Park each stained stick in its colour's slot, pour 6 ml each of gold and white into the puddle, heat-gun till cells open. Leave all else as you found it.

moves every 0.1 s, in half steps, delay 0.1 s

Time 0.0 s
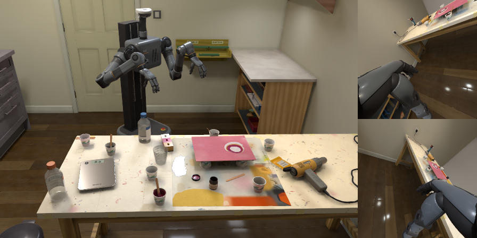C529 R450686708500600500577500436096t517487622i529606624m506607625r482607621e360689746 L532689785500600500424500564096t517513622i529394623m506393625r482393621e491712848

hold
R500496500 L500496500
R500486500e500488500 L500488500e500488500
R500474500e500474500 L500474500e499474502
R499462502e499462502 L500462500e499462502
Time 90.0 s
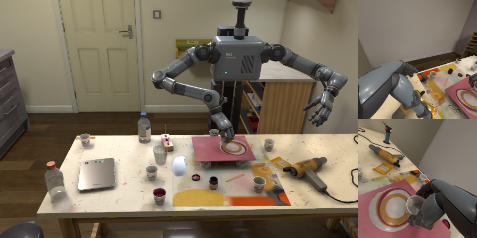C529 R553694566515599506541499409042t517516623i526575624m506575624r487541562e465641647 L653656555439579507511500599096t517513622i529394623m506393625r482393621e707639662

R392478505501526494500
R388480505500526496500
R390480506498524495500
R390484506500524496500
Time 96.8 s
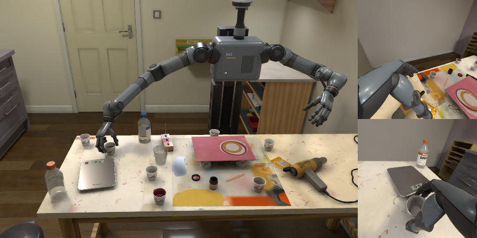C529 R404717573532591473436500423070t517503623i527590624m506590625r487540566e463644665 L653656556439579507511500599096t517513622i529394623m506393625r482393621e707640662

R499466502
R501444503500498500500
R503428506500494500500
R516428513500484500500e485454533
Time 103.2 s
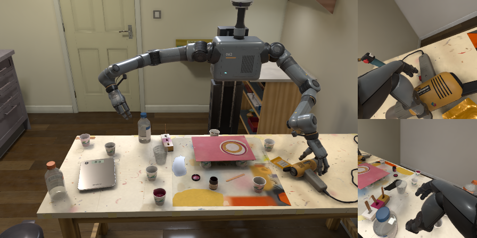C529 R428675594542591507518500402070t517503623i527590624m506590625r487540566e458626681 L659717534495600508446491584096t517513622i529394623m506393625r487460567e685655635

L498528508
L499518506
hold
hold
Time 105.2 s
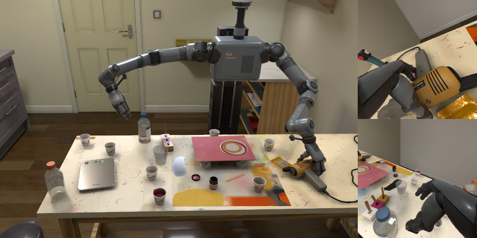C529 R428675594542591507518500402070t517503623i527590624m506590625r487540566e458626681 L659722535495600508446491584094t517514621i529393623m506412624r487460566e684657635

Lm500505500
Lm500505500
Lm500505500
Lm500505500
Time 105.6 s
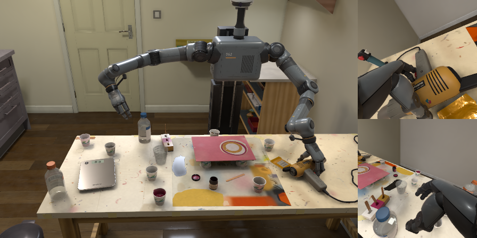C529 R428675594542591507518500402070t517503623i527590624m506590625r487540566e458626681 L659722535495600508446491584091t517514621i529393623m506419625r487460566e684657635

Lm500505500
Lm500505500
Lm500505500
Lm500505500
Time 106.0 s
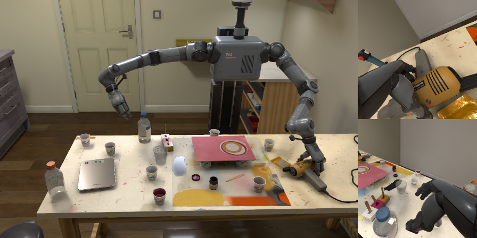C529 R428675594542591507518500402070t517503623i527590624m506590625r487540566e458626681 L659722535495600508446491584088t517514621i529393623m506425625r487460566e684657635

Lm500505500
Lm500505500
Lm500505500
Lm500505500
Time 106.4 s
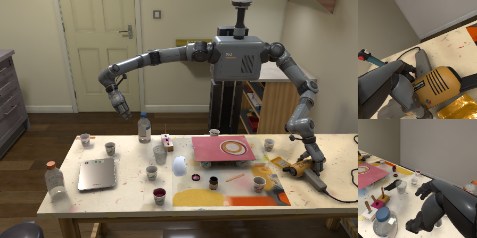C529 R428675594542591507518500402070t517503623i527590624m506590625r487540566e458626681 L659722535495600508446491584085t517514621i529393623m506431625r487460566e684657635

Lm500502500
Lt500479504i500506502m500505498r500500499
Lt500466505i499512504m500510496r500500497
Lt501457502i499517504m500515493
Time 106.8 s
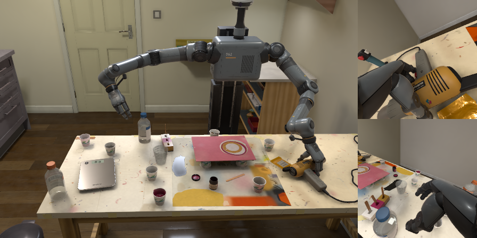C529 R428675594542591507518500402070t517503623i527590624m506590625r487540566e458626681 L659722535495600508446491584080t517511622i529395624m506433625r487459565e684657635

Lt501460502i499517504m500516493r500500497
Lt501463501i499514503m500519492r500500497
Li500509502m500521491
Li500507502r500500497
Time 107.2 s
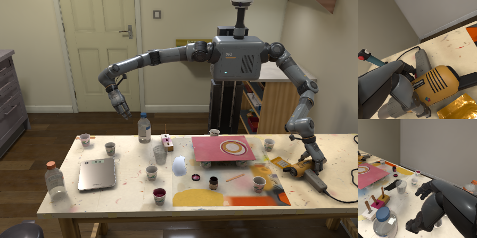C529 R428675594542591507518500402070t517503623i527590624m506590625r487540566e458626681 L659721535495600508446491584073t516506623i528402626m506430625r487460561e684657636

hold
Li500509502r500499497
hold
hold
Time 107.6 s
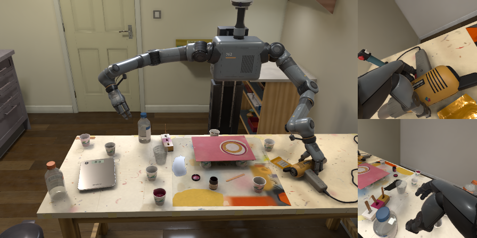C529 R428675594542591507518500402070t517503623i527590624m506590625r487540566e458626681 L659721535495600507446491584073t516506623i528403626m506430625r487459558e684657636

Lt502464501i500507501r500499499
hold
hold
Li501504501
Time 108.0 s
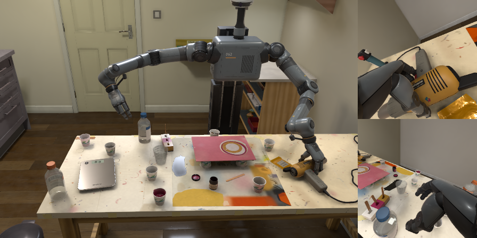C529 R428675594542591507518500402070t517503623i527590624m506590625r487540566e458626681 L659721535495600507446491584072t516506623i528405627m506430625r487458557e684657636

hold
hold
hold
hold
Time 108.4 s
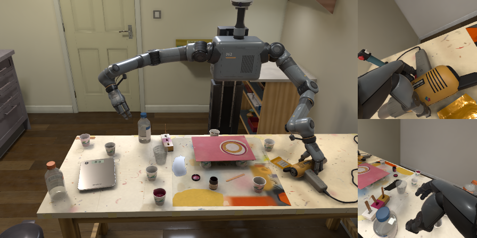C529 R428675594542591507518500402070t517503623i527590624m506590625r487540566e458626681 L659721535495600507446491584071t517505623i528405627m506430625r487458557e684657636

Lt503465501m500506498r500499500
Lm500489502
Lm500487502
Lt503470501i499508502m500486502
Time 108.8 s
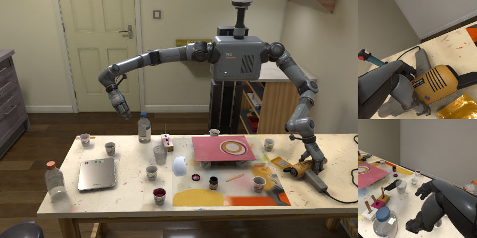C529 R428675594542591507518500402070t517503623i527590624m506590625r487540566e458626681 L659721535495600508446491584071t517500625i528401626m506422627r486457557e684657636

Lt502475500i499512503m500489500
Lt502477500i499514503m500491498
Lt502478500
Lm500498499
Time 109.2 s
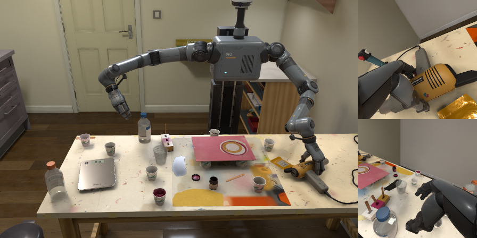C529 R428675594542591507518500402070t517503623i527590624m506590625r487540566e458626681 L659721535495600508446491584077t517497625i529398625m506408626r486457557e684656635

hold
hold
Lt500507499i500499500m500503499r500503510
hold
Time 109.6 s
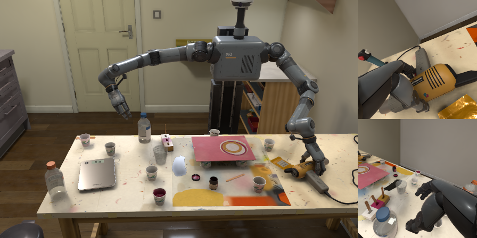C529 R428675594542591507518500402070t517503623i527590624m506590625r487540566e458626681 L659721535495600508446491584078t517497625i529397625m506408626r486457557e684656635

L499506502t500506499m500504499
Lt500504499m500505499
L499506502500502500500m500505500
Lm500505500
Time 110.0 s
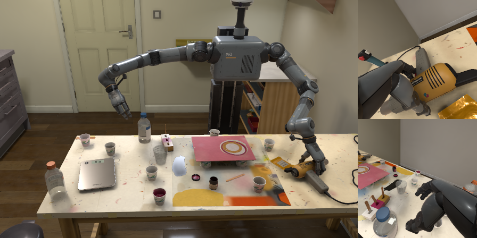C529 R428675594542591507518500402070t517503623i527590624m506590625r487540566e458626681 L659721535496600508446491584083t516504624i529397624m506413624r487460565e684656635

Lm500505500
Lm500505500
Lm500505500
Lm500505500
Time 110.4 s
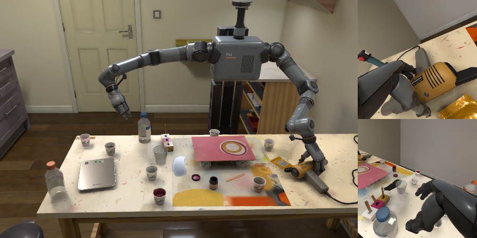C529 R428675594542591507518500402070t517503623i527590624m506590625r487540566e458626681 L659721535496600507447491584081t516505623i529397624m506419625r487460565e684656635

Lm500505500
Lt500499500m500501500
Lt501487502i500505502m500505499r500500501
Lt501473502i499511503m500510497r500499498
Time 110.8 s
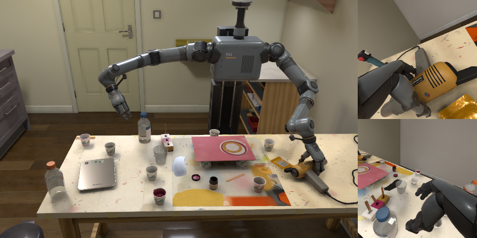C529 R428675594542591507518500402070t517503623i527590624m506590625r487540566e458626681 L659721535496600507447491584077t517504624i529397625m506423625r487460565e684657635

Lt501465499i499516503m500514495r500500497
Lt501468499i499514503m500514496r500500497
Lt501468498i499515503m500515496r500500497
Lr500500497
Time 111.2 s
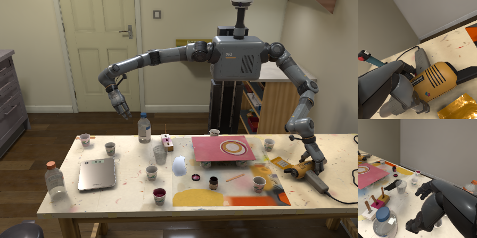C529 R428675594542591507518500402070t517503623i527590624m506590625r487540566e458626681 L659721535496600507447492584069t517498625i528400626m506424624r487460562e684657636

Li499515503
Lt502468498r500499497
hold
hold
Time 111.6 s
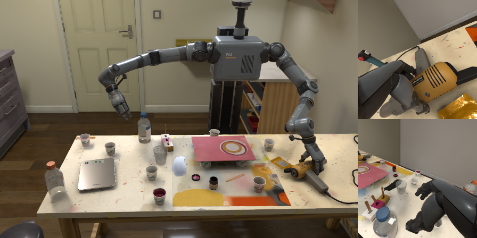C529 R428675594542591507518500402070t517503623i527590624m506590625r487540566e458626681 L659722535496600507447492584069t516499624i528401626m506425624r487459558e684657636

Lr500499499
hold
hold
L503486499
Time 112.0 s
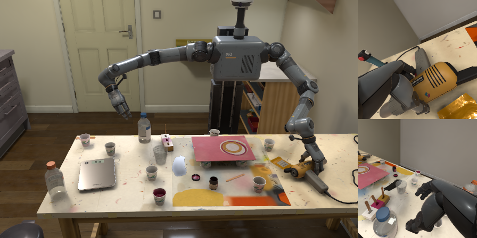C529 R428675594542591507518500402070t517503623i527590624m506590625r487540566e458626681 L659722535496600507447492584069t516499624i528401626m506425624r486458557e684657636

L503466499
L499440497
L498424499e520472493
L498422499
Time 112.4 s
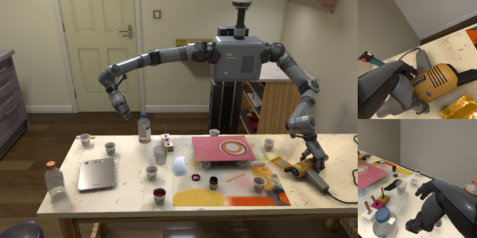C529 R428675593542591508518500402070t517503623i527590624m506590625r487540566e458626681 L659714535496600508446491584069t516499624i528401626m506425624r486458557e687653635

L500440500
L498466499
hold
hold
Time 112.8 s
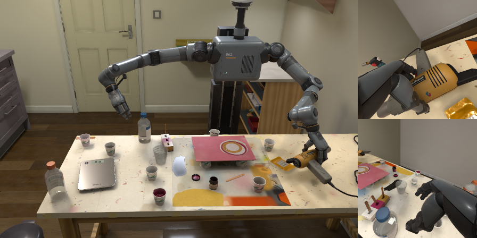C529 R428675594542591507518500402070t517503623i527590624m506590625r487540566e458626681 L659704535496600508446491584069t516499624i528401626m506425624r486458557e688651635

hold
hold
hold
L491480504497500505500
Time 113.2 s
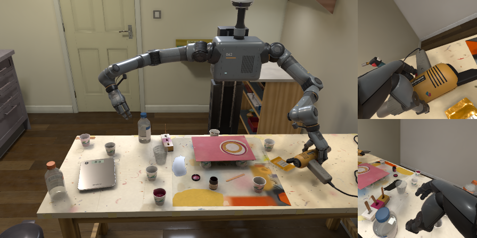C529 R428675594542591507518500402070t517503623i527590624m506590625r487540566e458626681 L659704535495600508446491584069t516499624i528401626m506425624r486458557e688651635

L480464507495502509500
L467442514494504515500
L458428518493504521500
L448416520491504525500t503468498i499513502m500514496
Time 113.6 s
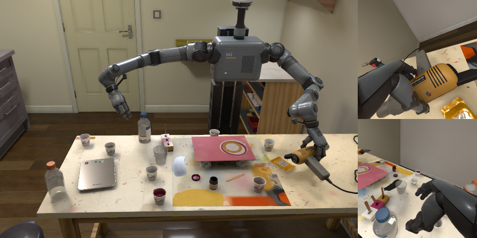C529 R428675594542591507518500402070t517503623i527590624m506590625r487540566e458626681 L654696537487599506449488585069t516499624i528401626m506425624r486458557e691650637

L443416521492506527500
L437422523490508531500e513496514
L434434525489508533500e510502519
L430450528490506535500e504514523
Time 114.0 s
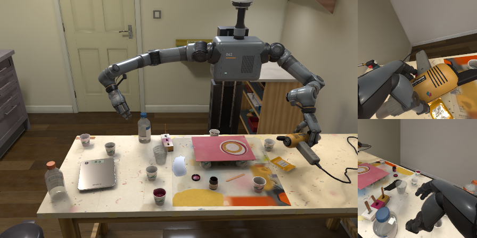C529 R428675594542591507518500402070t517503623i527590624m506590625r487540566e458626681 L640680541467594500455484588070t517500624i528401626m506426624r486458557e693650640

L428462527490506535500i499513502m500512496e496524523
L430476528490508535500e495530527
L430484528487508536500e491534529
L430492528488508534500e485538531
